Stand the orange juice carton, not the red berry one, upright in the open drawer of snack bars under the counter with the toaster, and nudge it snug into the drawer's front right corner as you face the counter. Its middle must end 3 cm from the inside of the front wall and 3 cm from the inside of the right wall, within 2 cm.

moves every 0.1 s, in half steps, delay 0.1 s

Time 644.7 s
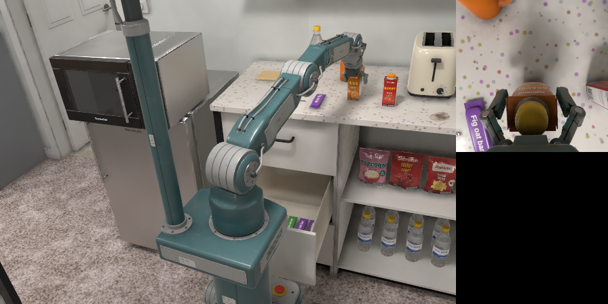C531 R606656634525588539584500446058

R498500496500500500494
hold
R498498498
R496488494
R492474490
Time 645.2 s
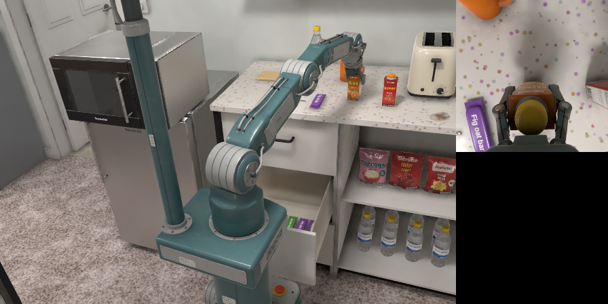C531 R606656633526588539584500446045

R489452483
R485440477
R485442479
R489458485
R492478492
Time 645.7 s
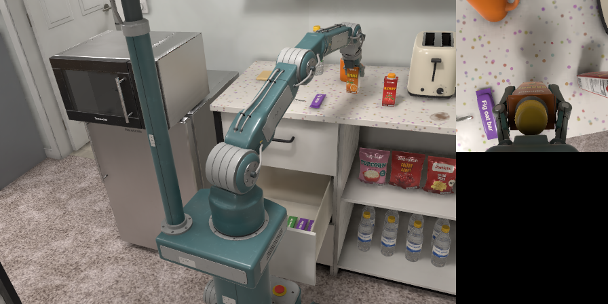C531 R603645630526588539584500446045

hold
hold
R500494498
R498494496
R492494490
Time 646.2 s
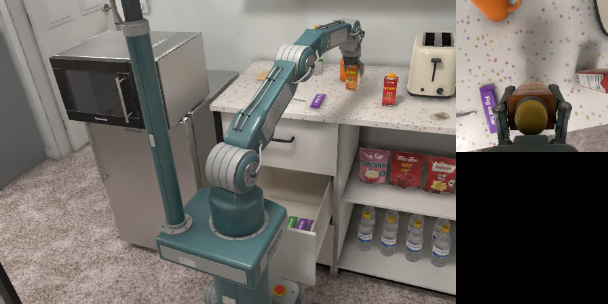C531 R602643629525588539584500446045

R485494481500496500500
R472496467498494500500
R460496450496492502500
R443496433494490504500
R434498419494490506500
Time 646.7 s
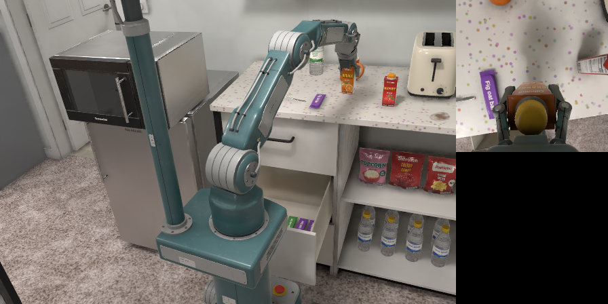C531 R595643620523589539586499450045

R426496412494490504500
R424496410496490504500
R424498410500492502500
R424498408502492500500
R426504412504494498500
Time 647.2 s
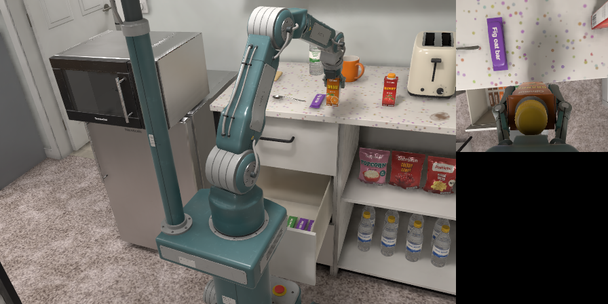C531 R575644597518590539590500457045

R432512421504496498500
R441526429504500498500
R451538440506504498500
R460554452506508498500
R468568460506512500500
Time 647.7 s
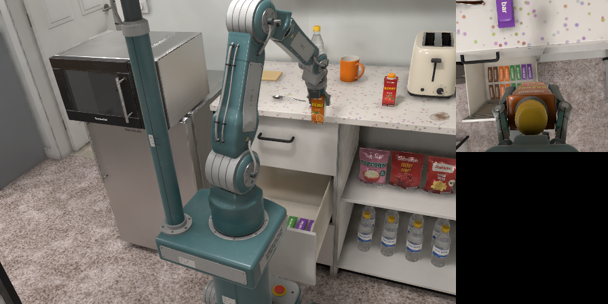C531 R559652578520588544591500458045

R474576467504516502500
R475580469504520502500
R477576471502526502500
R477574471502530502500
R477574471500534502500
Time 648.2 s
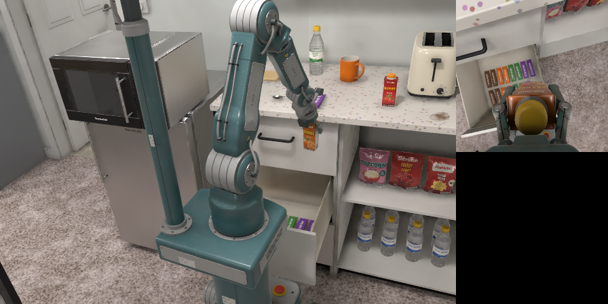C531 R553673570527587542581503441045

R478578467498538504500
R476580465496542504500
R476582467496548504500
R476582467496552504500
R477582469496552502500
